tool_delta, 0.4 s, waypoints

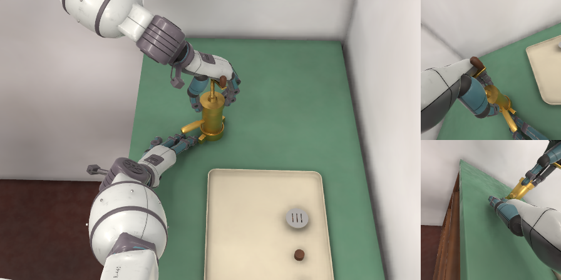R -113 1175 831, 10 98 17, 53 -19 83, 35, tips 73 128 92, 37 177 120, 6 190 126. L 13 1015 956, -1 100 2, -93 0 -37, 53, tips 22 -21 153, 30 -93 154, 5 -95 154. Base. Camera 1937, 0 77 63, 100 -1 0

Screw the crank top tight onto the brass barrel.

R500498504503500500497t500500500i500500500m501494507 L499502505501502568485t502472494i499519496m501511498 B500500500
